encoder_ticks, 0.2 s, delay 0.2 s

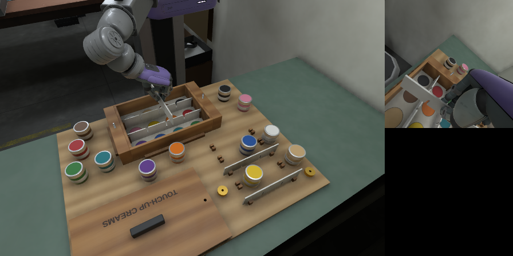R joints 35 84 152 31 -105 -122, 550 -252 936, 0 0 -100, 1 100 0, 0, tips 15 41 122, 24 54 121, 6 55 123, -8 28 66, -17 31 58. Torso joints 700. Base. Camera 1060 -397 1384, -59 30 -75, 45 89 0
2449,3007,152,2398,853,662,0,15,41,122,24,54,121,6,55,123,-8,28,66,-17,31,58,700,0,0,2048

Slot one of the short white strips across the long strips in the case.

2454,2992,146,2407,883,642,0,16,49,119,23,51,120,6,51,121,-8,29,65,-17,31,58,700,0,0,2048
